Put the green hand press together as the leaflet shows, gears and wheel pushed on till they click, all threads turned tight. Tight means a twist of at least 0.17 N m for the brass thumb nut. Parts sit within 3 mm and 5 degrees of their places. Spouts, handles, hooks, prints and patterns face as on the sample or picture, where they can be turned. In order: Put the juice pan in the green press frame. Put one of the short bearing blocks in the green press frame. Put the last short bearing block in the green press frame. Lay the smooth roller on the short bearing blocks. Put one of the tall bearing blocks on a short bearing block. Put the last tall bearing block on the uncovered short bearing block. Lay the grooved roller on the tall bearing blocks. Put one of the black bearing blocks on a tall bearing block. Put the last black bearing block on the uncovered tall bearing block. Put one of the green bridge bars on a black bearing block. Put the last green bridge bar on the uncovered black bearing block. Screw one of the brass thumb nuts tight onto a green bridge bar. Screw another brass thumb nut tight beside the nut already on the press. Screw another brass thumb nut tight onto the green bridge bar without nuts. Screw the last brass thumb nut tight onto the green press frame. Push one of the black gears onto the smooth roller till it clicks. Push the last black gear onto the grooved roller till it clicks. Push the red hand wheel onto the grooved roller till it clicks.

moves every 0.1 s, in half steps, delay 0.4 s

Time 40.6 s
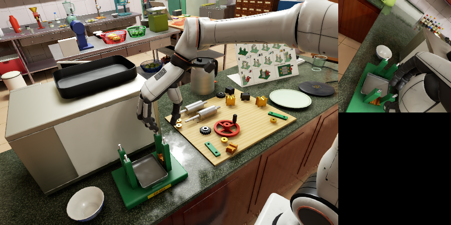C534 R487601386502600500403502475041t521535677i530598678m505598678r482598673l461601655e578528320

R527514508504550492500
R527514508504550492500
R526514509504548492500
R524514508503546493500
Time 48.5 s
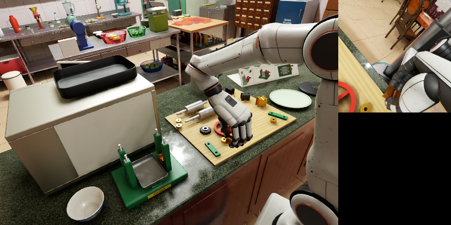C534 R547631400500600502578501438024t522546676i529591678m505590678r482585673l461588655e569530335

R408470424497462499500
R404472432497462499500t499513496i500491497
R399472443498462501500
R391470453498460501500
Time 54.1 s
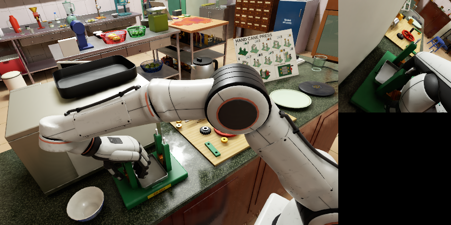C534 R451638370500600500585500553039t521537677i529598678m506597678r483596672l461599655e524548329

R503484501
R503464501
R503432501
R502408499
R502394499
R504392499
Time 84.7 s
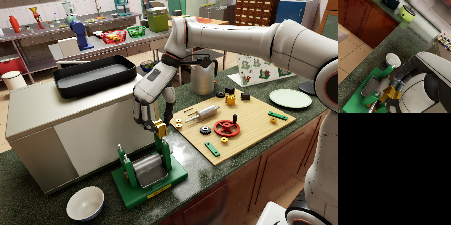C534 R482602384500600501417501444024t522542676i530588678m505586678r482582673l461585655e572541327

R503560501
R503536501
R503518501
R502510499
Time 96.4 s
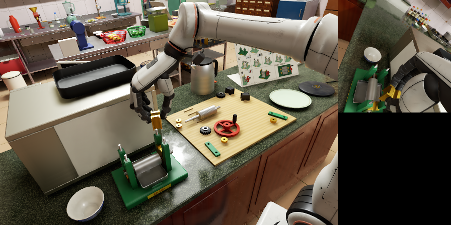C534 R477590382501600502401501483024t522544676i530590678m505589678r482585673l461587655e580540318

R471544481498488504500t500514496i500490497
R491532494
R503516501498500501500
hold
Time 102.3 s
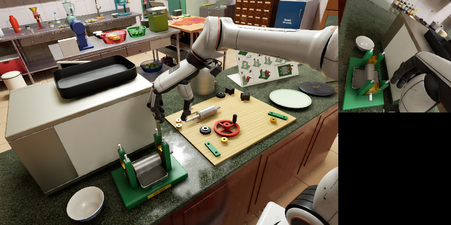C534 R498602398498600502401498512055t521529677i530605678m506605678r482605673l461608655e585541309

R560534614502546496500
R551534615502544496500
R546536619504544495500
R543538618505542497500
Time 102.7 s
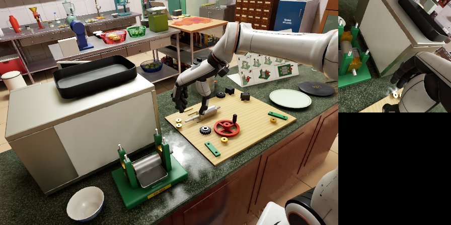C534 R515609419501600502411499545055t521529677i530605678m506605678r482605673l461608655e582541311

R539548616505542497500
R536558608505540497500
R530570584506530498500
R520574554504520499500
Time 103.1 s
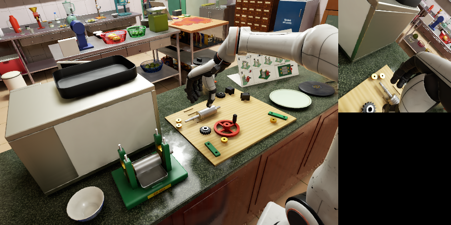C534 R524615441503600501427501568055t521529677i530605678m506605678r482605673l461608655e579540321

R511564527
R503542508504504499500
R500520500
hold
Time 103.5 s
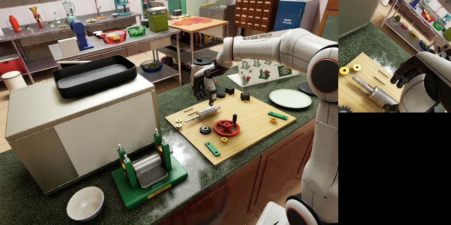C534 R531628461504600501446501584055t521529677i530605678m506605678r482605673l461608655e575542336

R501502497
hold
hold
R499512498
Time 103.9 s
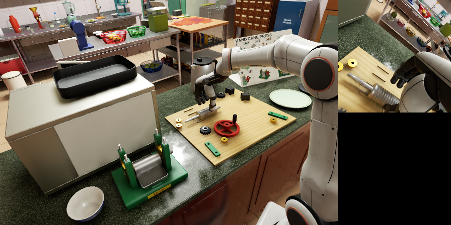C534 R532636464504600502449500586055t521529677i530605678m506605678r482605673l461608655e574543340

R499526496501498497500
R499540496
R501544497
R501540497
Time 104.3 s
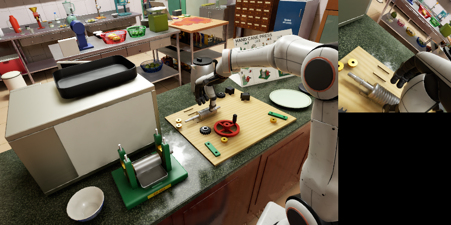C534 R532636464504600503449500586055t521529677i530605678m506605678r482605673l461608655e574543340

R500528500
hold
R501504497
hold
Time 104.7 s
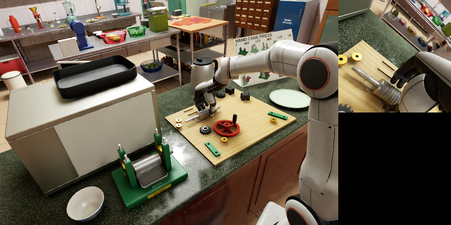C534 R532645463506600502448501586055t521529677i530605678m506605678r482605673l461608655e573544342

hold
hold
hold
hold
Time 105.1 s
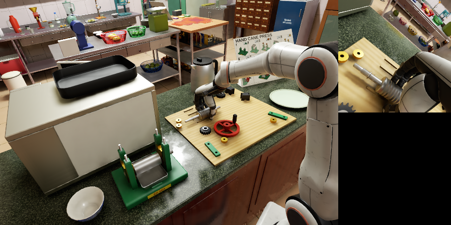C534 R532648463506600503448501586055t521529677i530605678m506605678r482605673l461608655e573544343

R499498498
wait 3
Rt502518501i501493501m499492502r499491501l504501501
Rt502522499i502493501l503515498
Rt503524497i502492501m500492502r500490501l501515498
R500500500t504531493i502492501m500490500r501489499l498514498
Rt502531492m501490499r501488498l496514497
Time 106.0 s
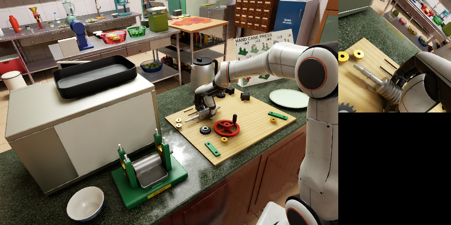C534 R532648463506600503448501586049t522533677i530604678m505603679r481603673l462609656e573544343

Rt502530492i501492500m501488498r500488498l496513496
Ri499493500l496513495
Rt501529492i498493500l497513494
Rt500530492i496493500l497513494
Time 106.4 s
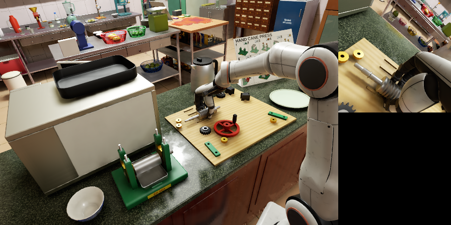C534 R532647463505600503448500586035t523541679i533598680m505597682r481597675l461626654e573544343

Ri496492500l497512493
hold
hold
R503486501
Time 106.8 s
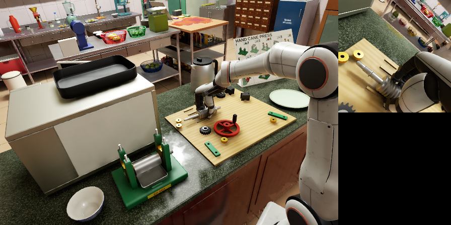C534 R532647463505600503448500585034t524541679i532597682m505595682r480595675l456644647e573544343

R503464501
R501420502
R499378498502504499500i499489499l497509493
R499352484501512502500i498490499
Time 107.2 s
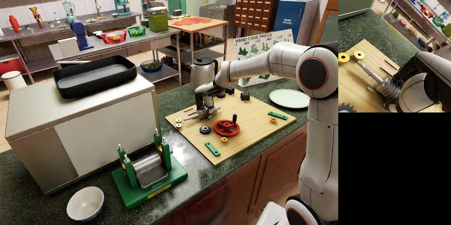C534 R531647463504600503448500585034t524541679i530597683m505595683r480594675l453654641e573544343

R502356467499520503500l497509493
R504382449499532503500i498489499l497508493
R504412435498540504500i498489499l498506494
R503436426498544504500t497527492l499504495
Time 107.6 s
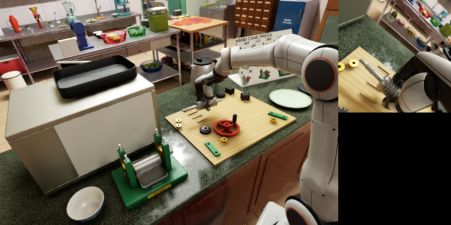C534 R531627462505600502452501588034t527543679i528601684m505596683r480593675l451661636e575542336

R505450422497548502500
R506464419497550502500
R506472416495552503500
R507478411496556505500
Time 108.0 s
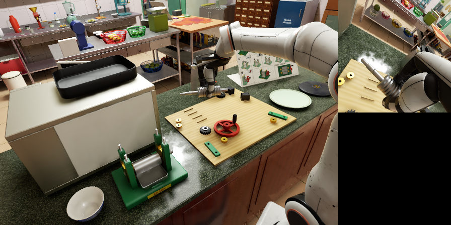C534 R532610451502600500474500596035t526543679i526601683m505596683r480592675l448668629e577541325

R506482409496558505500
R500486411493556504500
R495488414493556504500
R489490418493558504500
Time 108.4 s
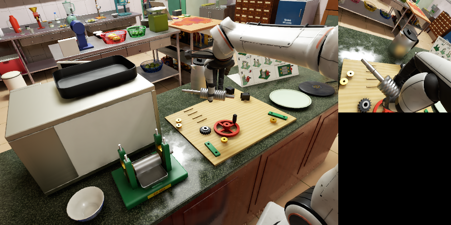C534 R533605433497600499513502599035t526542679i525601683m505595683r480591675l448670627e583541311

R481490426492558506500
R474490433491556504500
R466490436491558504500
R457492440492558506500i500489499l498505494
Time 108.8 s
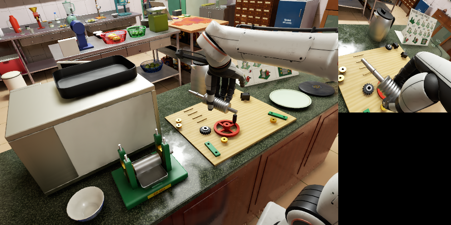C534 R532603415491600500553505584035t526542679i525601683m505595683r480591675l448670627e590542305

R452492446492558506500i499489499
R445492450492558506500i499490499
R437492456493558507500i499490499
R429492463493558507500i499490499
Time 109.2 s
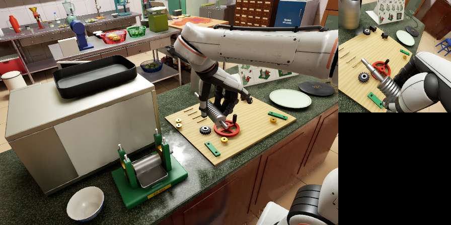C534 R526603401486599502584511553035t526542679i525601683m505595683r480591675l448670626e589541310

R426492468493556507500i499490499
R418494471493558507500
R413494474493558507500
R408494475494558509500
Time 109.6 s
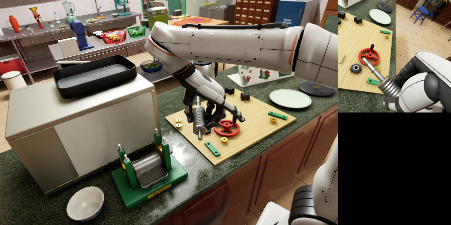C534 R513602391483598506598516512035t526543679i523601683m505595683r480591675l446675621e579540319

R410492476495558511500
R410492476493558512500
R412492477495556511500
R423496479494548509500
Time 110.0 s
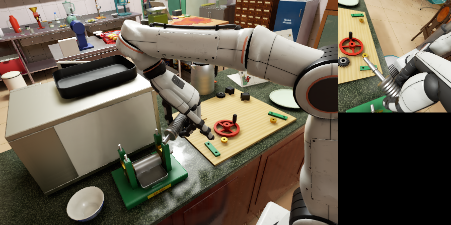C534 R495602386483598511593520469034t526543679i522601683m505595683r480591675l446675621e563543329

R439498481494540509500
R463502488497524507500
R484504494500510507500
hold
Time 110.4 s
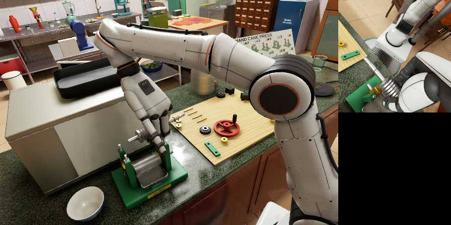C534 R475602381484597517570523433034t526543679i522601683m505595683r480591675l446675621e548548337

R503494498498500504500
R503490498
hold
R503492498499498503500
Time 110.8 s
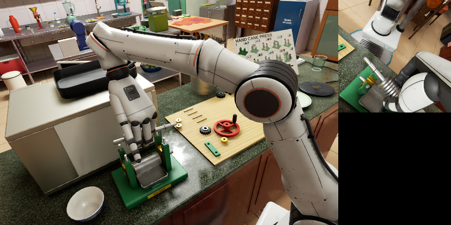C534 R467605380484597519558525422034t526543679i522602683m505595683r480591675l446675621e543551340

R507490496499490503500
R509486496500482500500
R508486494500478500500
R507488496500482500500
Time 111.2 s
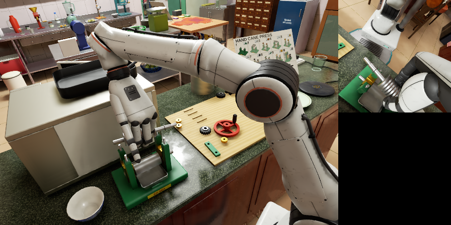C534 R467605380483597518558525422034t526543679i522602683m505595683r480591675l446675621e543551339

R505490497500490500500
hold
hold
hold
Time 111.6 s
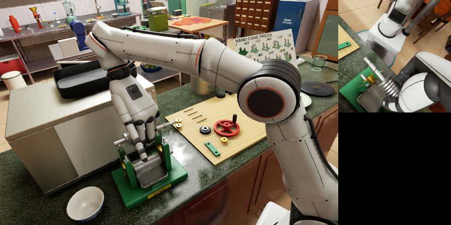C534 R468604379480597516568525431034t526543679i522602683m505596683r480591675l446675621e543551338

hold
hold
R506492498
R509494499
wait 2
R503492498
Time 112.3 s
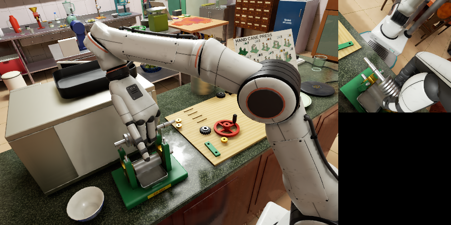C534 R468604379480597515569525432034t526543679i522602683m505595683r480591675l446675621e543551338

hold
R503500498
R502514499502498499500
R501534497
R502550499502500499500
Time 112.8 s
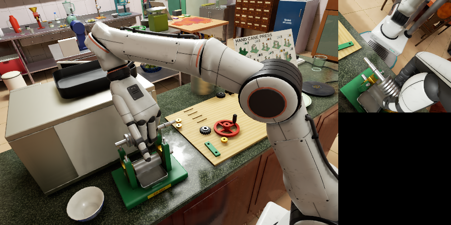C534 R468604379480597515569525432034t526543679i522602683m505595683r480591675l446675621e544550338

R504558499
R506556498
R506546498
R504528499
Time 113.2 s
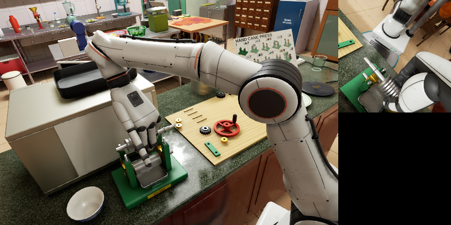C534 R468611379481597516570525433034t526543679i522602683m505596683r480591675l446675621e543550338

R504512499
R504502499
R504496499
hold
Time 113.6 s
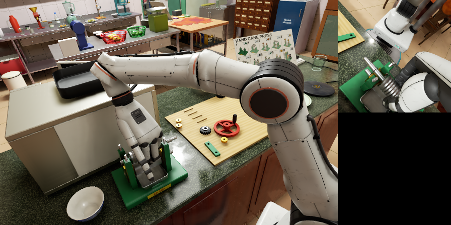C534 R468624379482597517570525433034t526543679i522602683m505596683r480591675l446675621e544550337

hold
Rt498481499i505508500m500510500r500510500
Rt499481499r501509499
Rt500480499i505508501m500511501r501509499
R503506501t499481498i506508501m500502501r499508501
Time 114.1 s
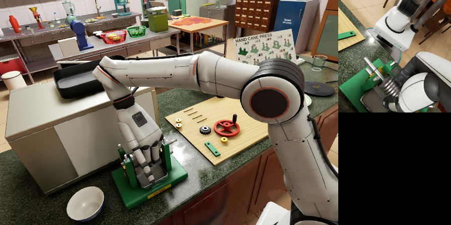C534 R468626379481597517570525433034t526543679i522602683m505595683r480591675l446675621e544550337

Rt498493499i506507500m500498499r499505501
Rt498503500i503507500m500499498r500504500
Rt499509500i499508500m500503498r501502498
Rt499507500m501503498r501501498
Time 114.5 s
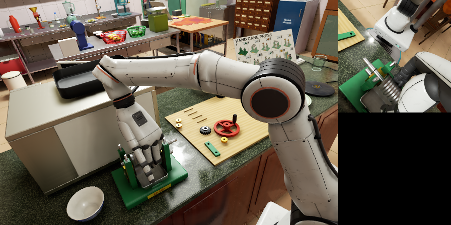C534 R468626379481597517570525433067t525520678i529610684m505606684r481602674l446675621e544550338

Rt499504499i499507499m501501497r501501499
Ri500507499
Rt500502500i500507499m500499498
Rt500501500
